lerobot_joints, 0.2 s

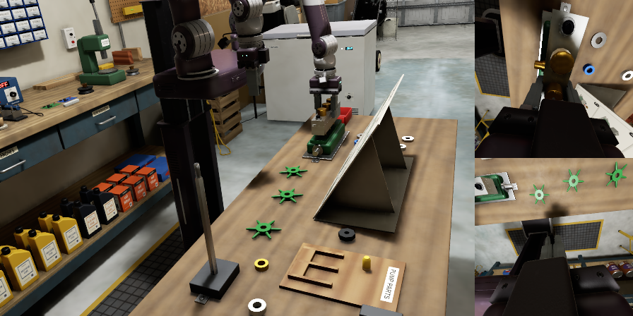R joints 16 -8 25 132 0 31 -20, 279 -250 1078, 0 0 -100, 8 -100 0, 5. L joints -24 40 19 104 0 17 114, 400 38 918, 0 0 -100, 100 0 0, 42. Torso joints 794. Base. Camera 772 -1284 1385, -44 80 -40, 89 44 -11
{"right_j1.pos": 15.6, "right_j2.pos": -7.9, "right_j3.pos": 24.8, "right_j4.pos": 132.2, "right_j5.pos": 0.2, "right_j6.pos": 31.1, "right_j7.pos": -20.1, "right_grip.pos": 6, "left_j1.pos": -24.0, "left_j2.pos": 40.2, "left_j3.pos": 18.8, "left_j4.pos": 103.8, "left_j5.pos": 0.0, "left_j6.pos": 17.1, "left_j7.pos": 113.9, "left_grip.pos": 45, "t1.pos": 793.7, "forward.pos": 0.0, "left.pos": 0.0, "turn_left.pos": 0.0}

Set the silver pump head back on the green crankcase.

{"right_j1.pos": 15.6, "right_j2.pos": -8.0, "right_j3.pos": 24.8, "right_j4.pos": 132.3, "right_j5.pos": 0.2, "right_j6.pos": 31.1, "right_j7.pos": -20.2, "right_grip.pos": 0, "left_j1.pos": -24.2, "left_j2.pos": 39.7, "left_j3.pos": 18.8, "left_j4.pos": 104.2, "left_j5.pos": 0.8, "left_j6.pos": 17.2, "left_j7.pos": 113.5, "left_grip.pos": 34, "t1.pos": 793.9, "forward.pos": -0.1, "left.pos": 0.2, "turn_left.pos": 0.0}
